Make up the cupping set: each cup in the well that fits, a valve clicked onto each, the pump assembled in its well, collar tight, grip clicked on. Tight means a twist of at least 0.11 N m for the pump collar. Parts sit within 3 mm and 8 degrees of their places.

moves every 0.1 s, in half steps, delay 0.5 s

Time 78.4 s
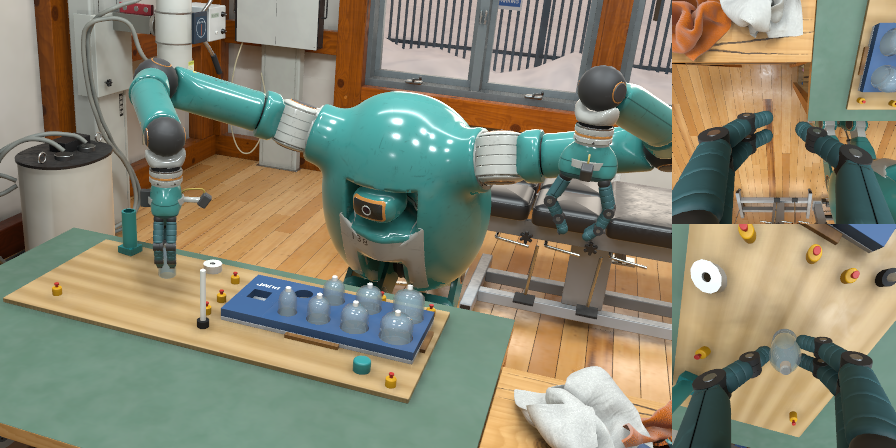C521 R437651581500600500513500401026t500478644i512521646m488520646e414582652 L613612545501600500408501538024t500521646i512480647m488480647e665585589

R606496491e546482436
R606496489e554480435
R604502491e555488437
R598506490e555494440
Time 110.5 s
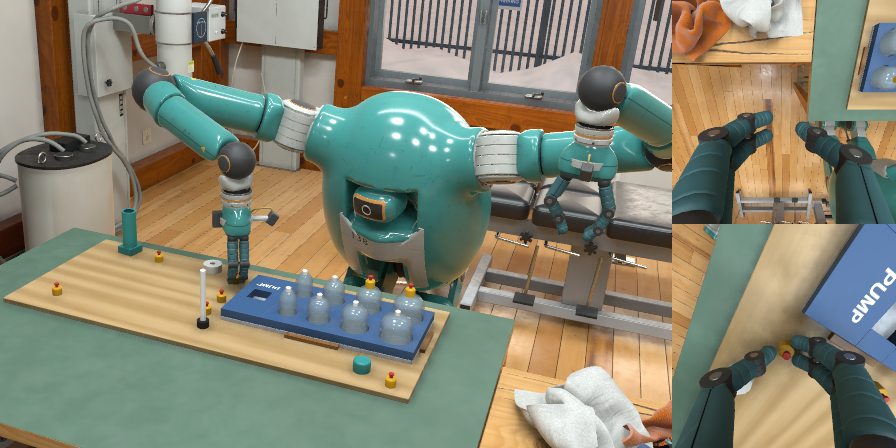C521 R465665596501600500525500403014t500484645i512515647m488515647e414586647 L613612545501600500408501538024t500521646i512480647m488480647e665585589

Rt500511496i500493497m500493497
R504492499t500509497
R508476497
R522464486i500493498m500493498
R544456473498500498500e524474462
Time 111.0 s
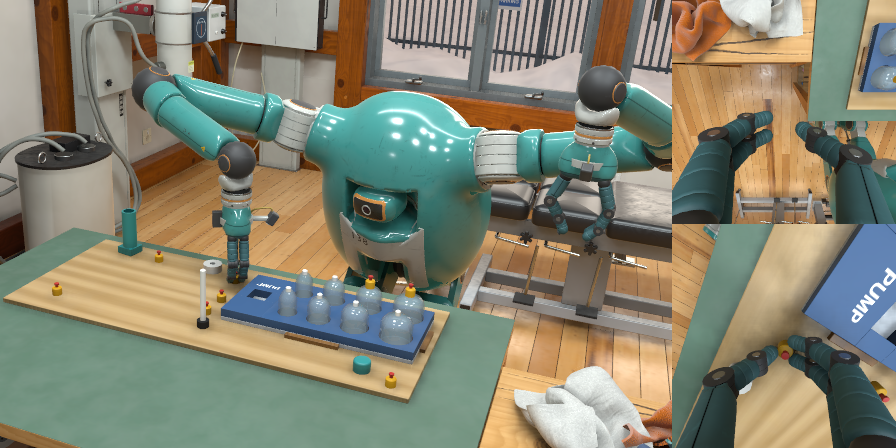C521 R465665596501600500525500403010t500485645i512512647m488512647e414586647 L613612545501600500408501538024t500521646i512480647m488480647e665585589

R561454464t500508497
R571456460498500498500
R575460460
R575460460498500500500
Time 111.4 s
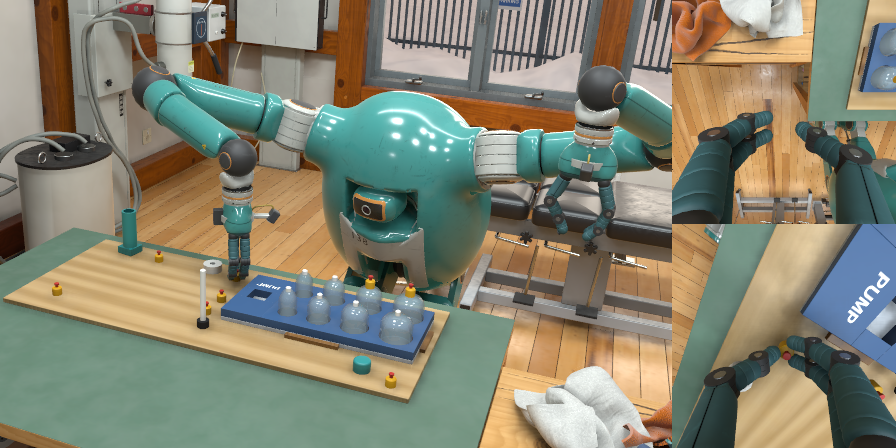C521 R466661595501600500525500403007t500488644i512511646m488511646e415585646 L613612545501600500408501538024t500521646i512480647m488480647e665585589

R574460458496500499500
R573464460e553474449
R559474466498498498500
R543484475
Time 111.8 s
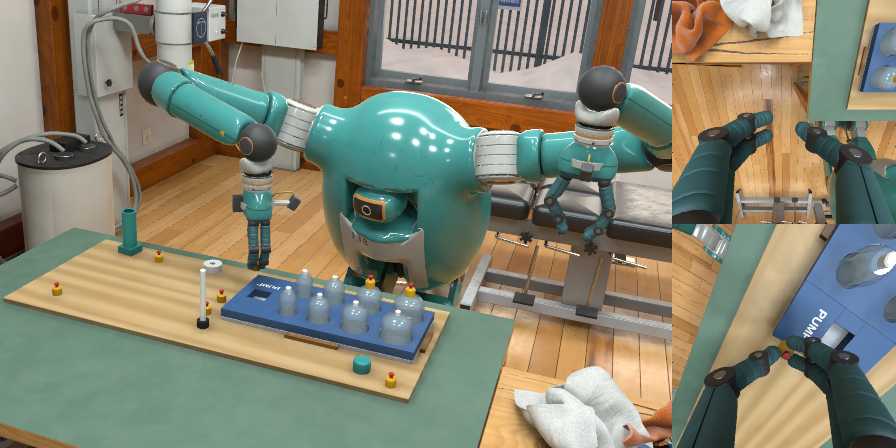C521 R480652587502600499525498403006t500488644i512511646m488511646e423579633 L613612545501600500408501538024t500521646i512480647m488480647e665585589

R524494486498500500500
R509498494
hold
R500500500
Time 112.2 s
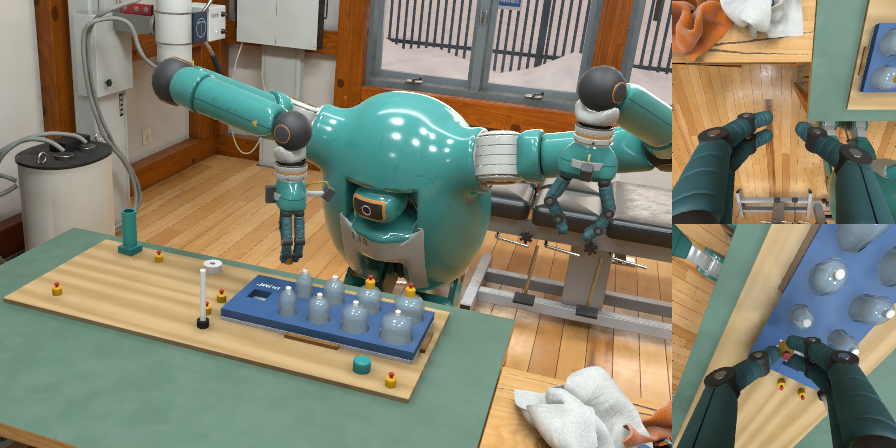C521 R495643578502600497525497403006t500488645i512511646m488511646e434575621 L613612545501600500408501538024t500521646i512480647m488480647e665585589

hold
R500508500500500498500
R500518500499500496500
R498522500499500496500
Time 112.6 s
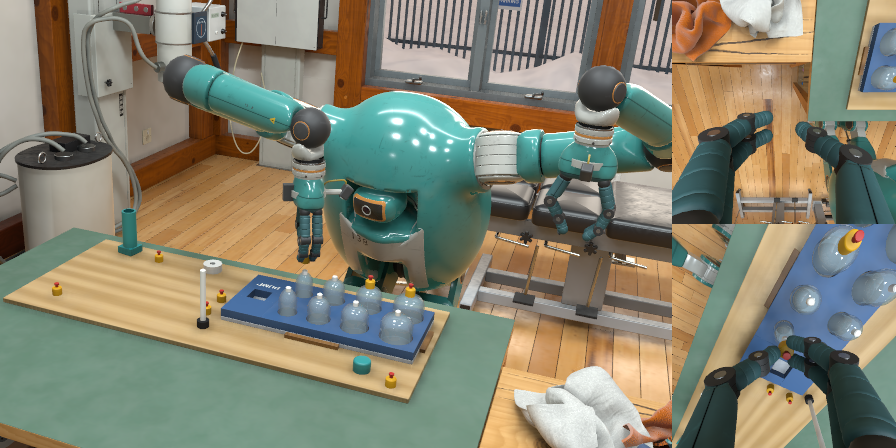C521 R500642576502600496526496403006t500488645i512511646m488511646e437574618 L613612545501600500408501538024t500521646i512480647m488480647e665585589

R498522500
R500518500
R502514500
R500508500
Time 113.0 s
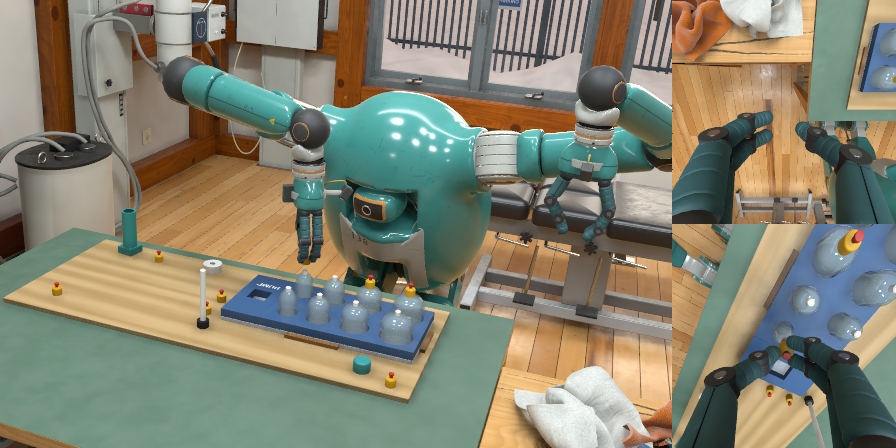C521 R500644576503600496526495403006t500488645i512511646m488511646e436575618 L613612545501600500408501538024t500521646i512480647m488480647e665585589

hold
hold
R500508500t500511495i500491496m500491496
R500514500t500518491i500485493m500485493
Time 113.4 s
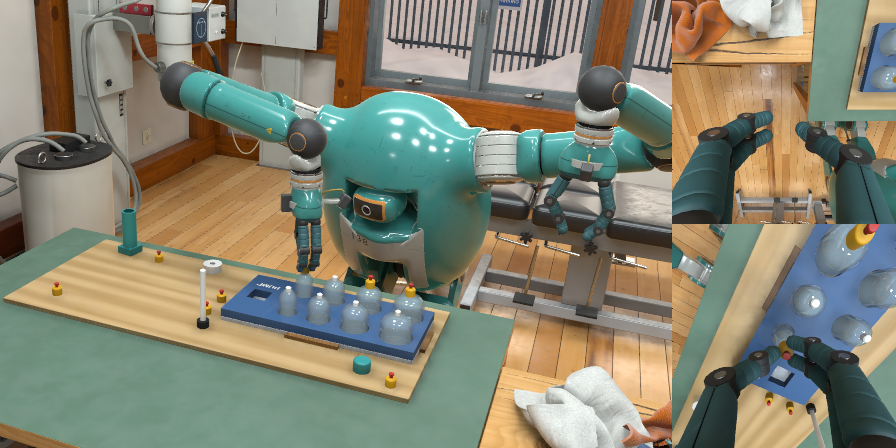C521 R500648576504600496526495403006t500488645i512511646m488511646e436577618 L613612545501600500408501538024t500521646i512480647m488480647e665585589

R500522500t500520490i500484493m500484493
R500530500t500521489i500483492m500483492
R498530500t500523488i500482492m500482492
R498526500
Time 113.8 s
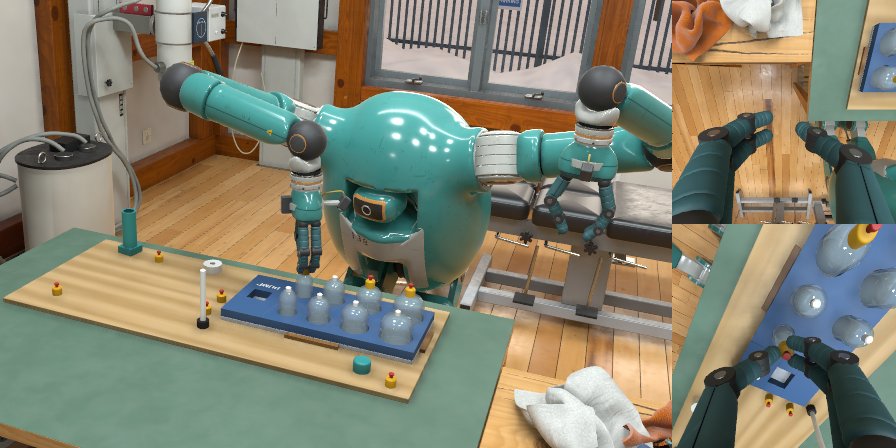C521 R500648576504600495526495403006t500488644i512511646m488511646e436578618 L613612545501600500408501538024t500521646i512480647m488480647e665585589

R500514500t500523488i500482492
R500500500m500481492
R500490500
R500482500e501486506
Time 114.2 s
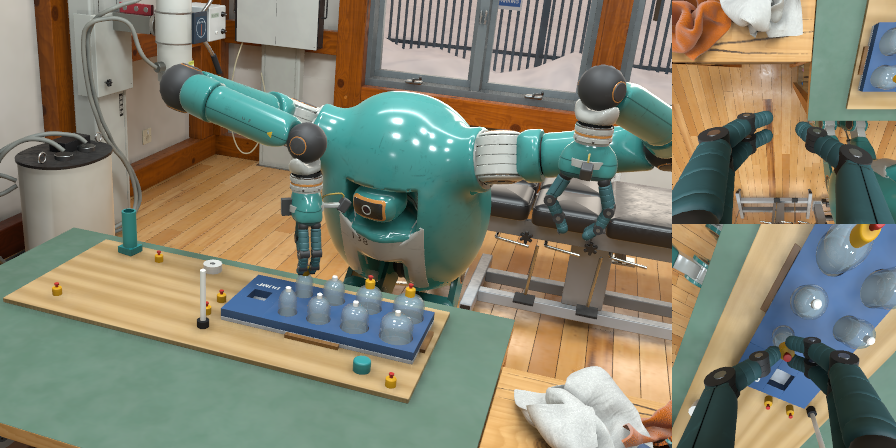C521 R500649576504600494525494403004t500489643i512510645m488510645e435578618 L613612546501600500408501538024t500521646i512480647m488480647e665585589

R500482500
hold
Rt500521489m500481491
hold
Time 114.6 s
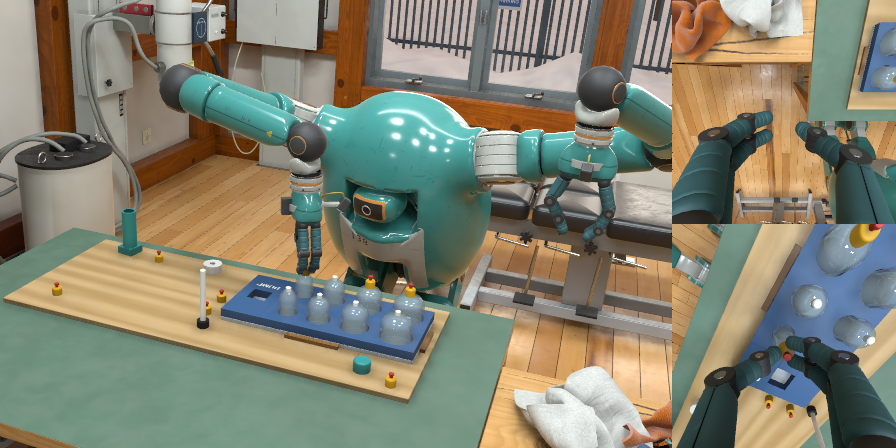C521 R500648576504600496526495403004t500489644i512510646m488511646e435578618 L613612545501600500408501538024t500521646i512480647m488480647e665585589

R500502500
R500512500
R500520500t500520490i500482492m500482492
R500514500
hold
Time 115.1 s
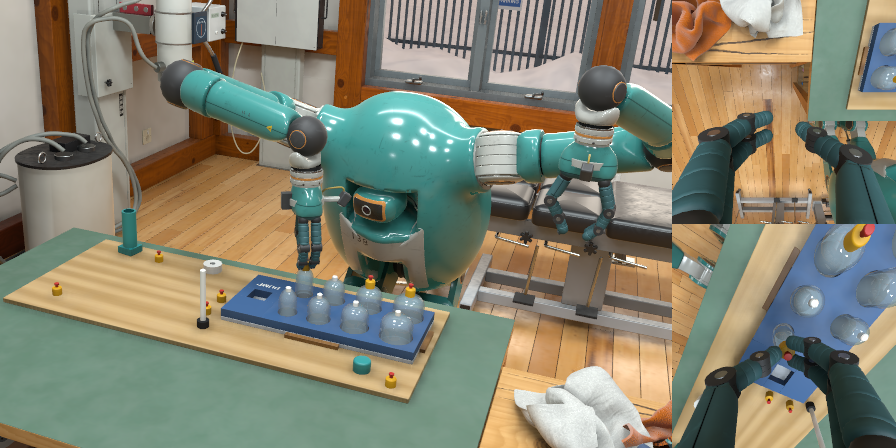C521 R500646576504600496526495403004t500489644i512510646m488511646e436576618 L613612545501600500408501538024t500521646i512480647m488480647e665585589

hold
Rt500520490i500484492m500484492
Rt500515493i500488495m500488495
Rt500505498i500496498m500496498
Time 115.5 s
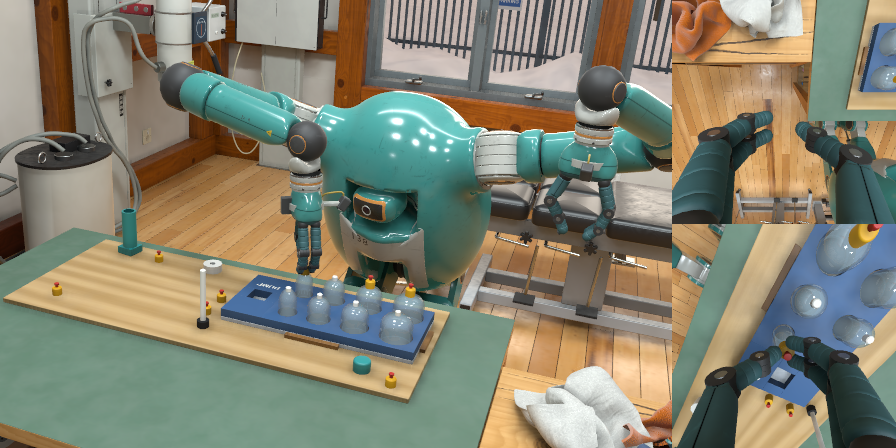C521 R500649576504600496526495403004t500489644i512510646m488510646e436578618 L613612545501600500408501538024t500521646i512480647m488480647e665585589

Rt500499500i500501500m500501500
Rt500498500i500502500m500502500
Rt500497500i500503500m500503500
Rt500496500i500504500m500504500
Rt500493500i500509500m500508500
Rt500493500i500509500
Rt500496501i500505501m500504501
Rt500499501
R500496500
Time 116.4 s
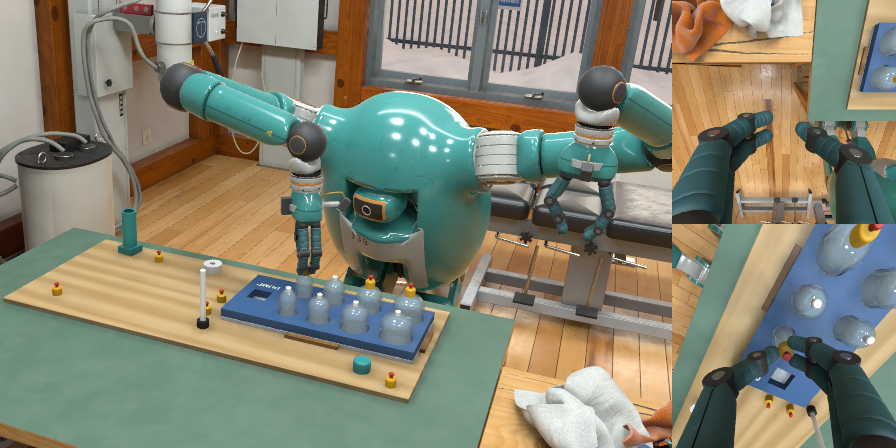C521 R500649576504600496526495403011t500485644i512513646m488513646e436578618 L613612545501600500408501538024t500521646i512480647m488480647e665585589

R492478503i500499500
R479458509
R451458524
R425472538502500502500e448490569
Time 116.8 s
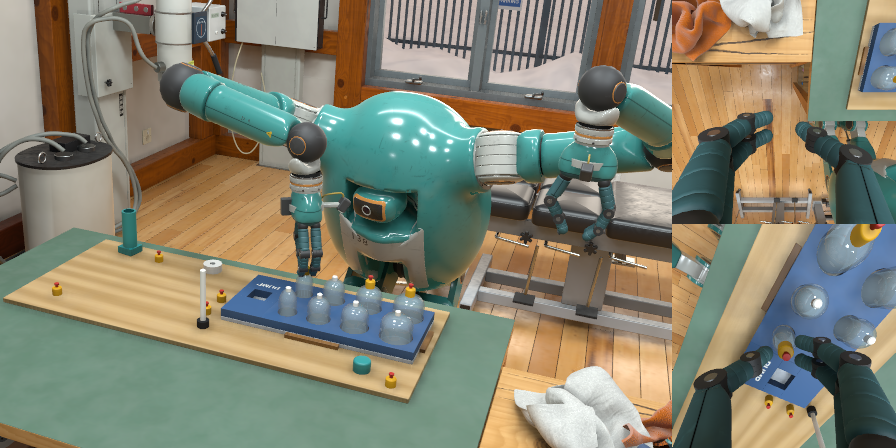C521 R500649576504600496526495403024t500479645i512520646m488520646e436578618 L613612545501600500408501538024t500521646i512480647m488480647e665585589

R410494547e442502580
R405510550502500502500e443514584
R404522548502500502500e447522586
R404528548502500502500e453524589
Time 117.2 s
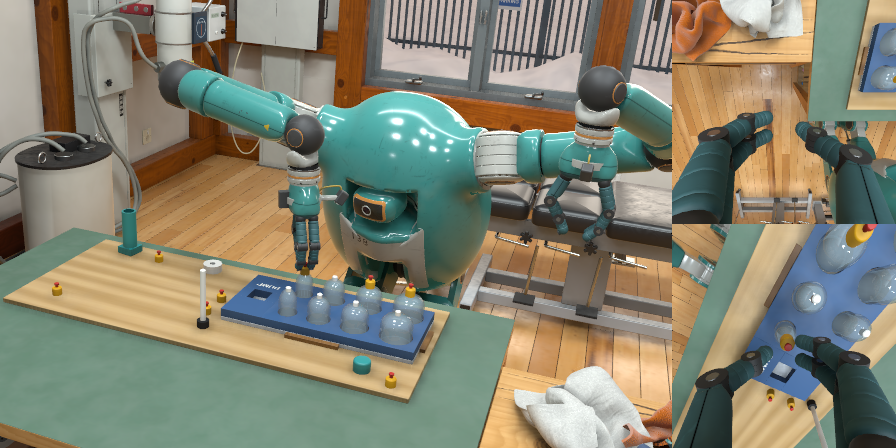C521 R497643577504600495526495404024t500479645i512520647m488520647e431576624 L613612545501600500408501538024t500521646i512480647m488480647e665585589

R404528548502500502500e460522593
R406526547502500502500
R407528549
R407528549503500504500
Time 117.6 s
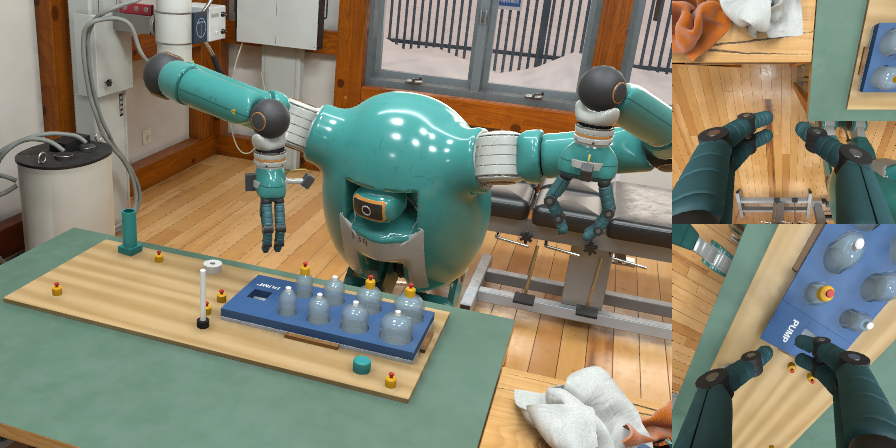C521 R477642587503600496526496403024t500479645i512520647m488520647e419578642 L613612545501600500408501538024t500521646i512480647m488480647e665585589

R407528549
R406528547502500502500
R406528547502500502500
R410528547
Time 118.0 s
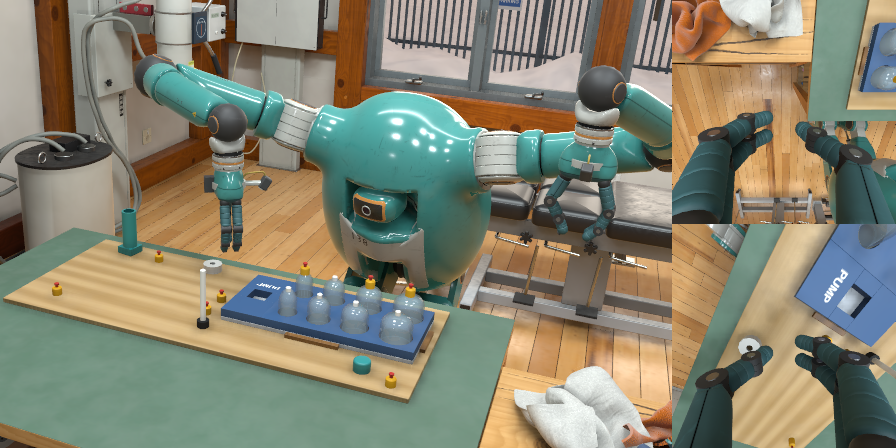C521 R457649598503600497526497403024t500479645i512520647m488520647e412583663 L613612545501600500408501538024t500521646i512480647m488480647e665585589

R431520535502500502500
R453514524
R478506512
R492502503
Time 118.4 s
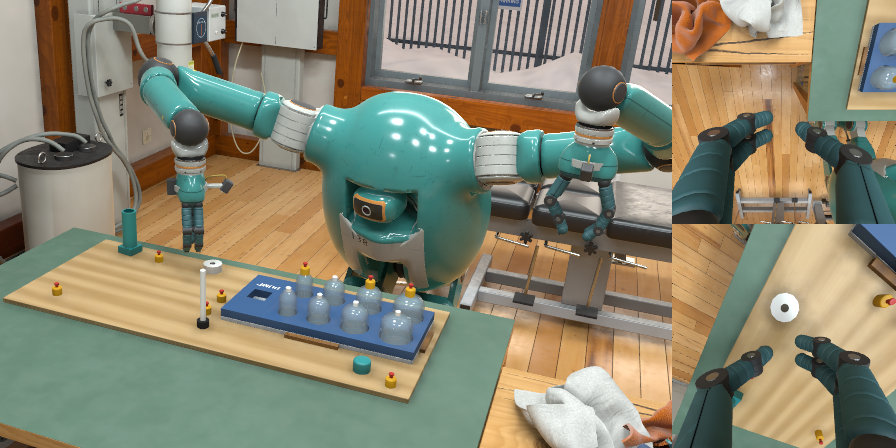C521 R439654607502600498526498403024t500479645i512520647m488520647e411586677 L613612545501600500408501538024t500521646i512480647m488480647e665585589

hold
hold
R500514500502500502500
R500526502
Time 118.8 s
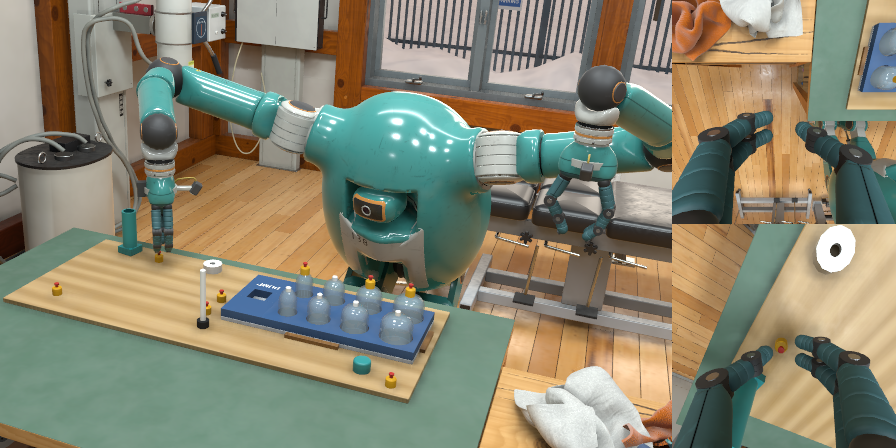C521 R423659616502600499526499403024t500479645i512520647m488520647e412588689 L613612545501600500408501538024t500521646i512480647m488480647e665585589

R500528500
R500522500
R500512500
R500504500
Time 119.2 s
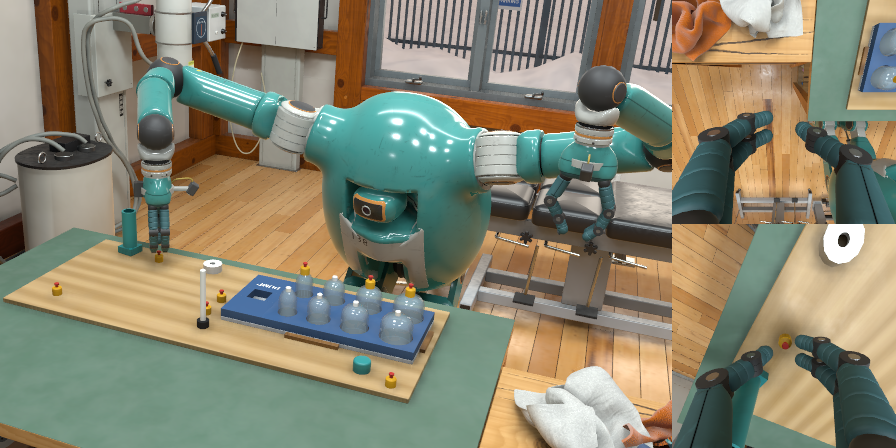C521 R423660616501600500526500403024t500479645i512520647m488520647e412588688 L613612545501600500408501538024t500521646i512480647m488480647e665585589

hold
hold
Rt500504500i500495500m500495500
Rt500505500i500494500m500494500
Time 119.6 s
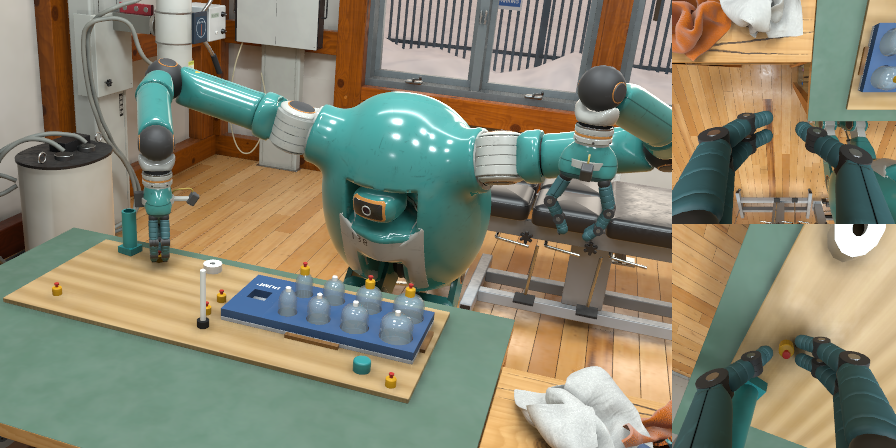C521 R423665616501600500526500403024t500479645i512520647m488520647e412589687 L613612545501600500408501538024t500521646i512480647m488480647e665585589

Rt500505500i500494500m500494500
Rt500505500i500494500m500494500
Rt500505500i500495500m500495500
Rt500501499i500498499m500498499
Rt500504498i500496498m500496498
Rt500508496i500493497m500493497
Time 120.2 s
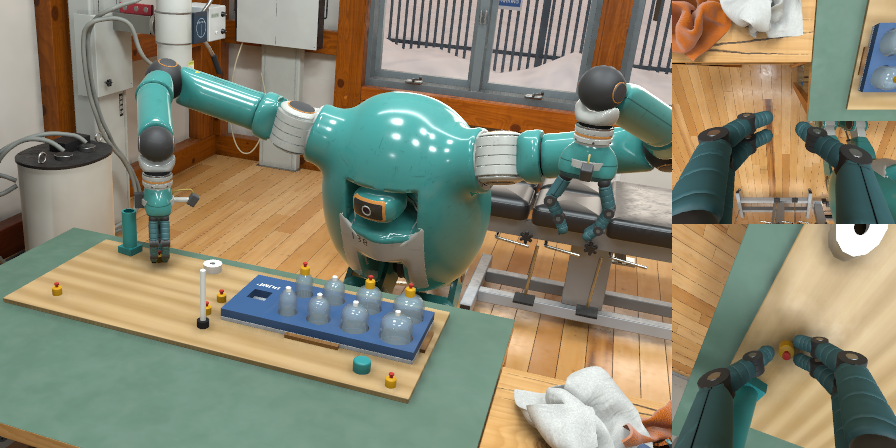C521 R423665616501600500526500403016t500483645i512516647m488516647e412589687 L613612545501600500408501538024t500521646i512480647m488480647e665585589

R504498497t500511496i500492497m500492497
R520488489500502500500
R545476479500506500500
R570470467498508500500
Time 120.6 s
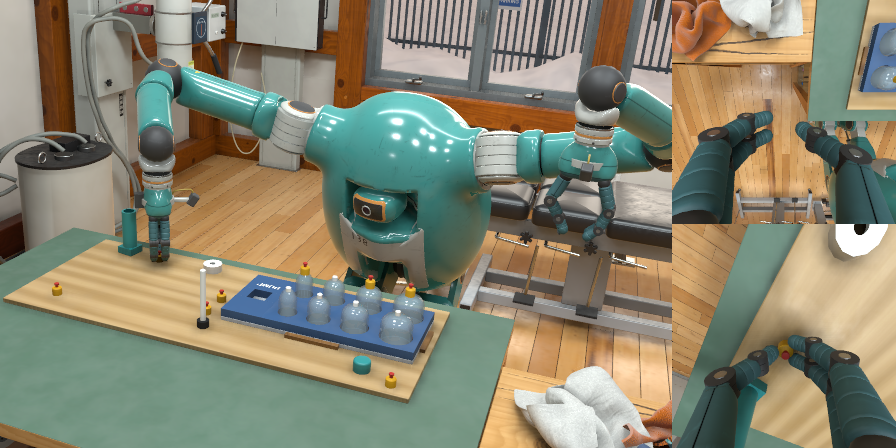C521 R423665616501600500526500403010t500485646i512512647m488512647e412589687 L613612545501600500408501538024t500521646i512480647m488480647e665585589

R586466458498510500500e496488438
R594466455498512500500e500482423
R596466452498512500500e505478416
R596468452500512498500
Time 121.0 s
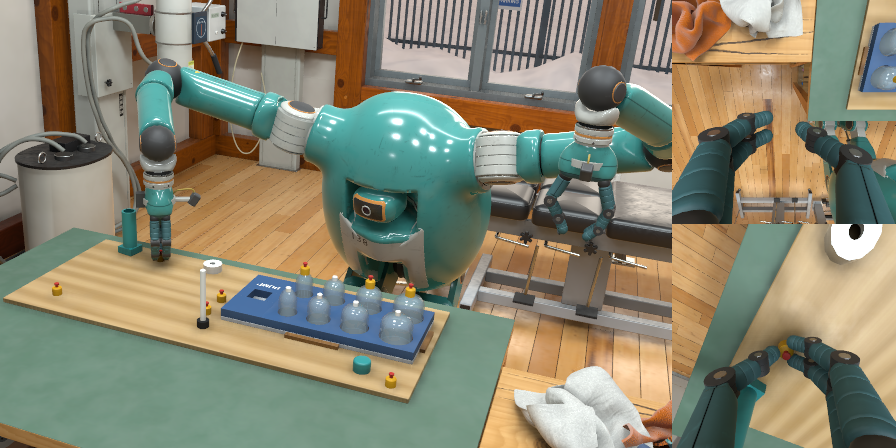C521 R425663614501600500524500403006t500487645i512511646m488511646e411588685 L613612545501600500408501538024t500521646i512480647m488480647e665585589

R596466452498512498500
R596468454498512498500
R596468454498512498500
R596468454498512498500e542470408
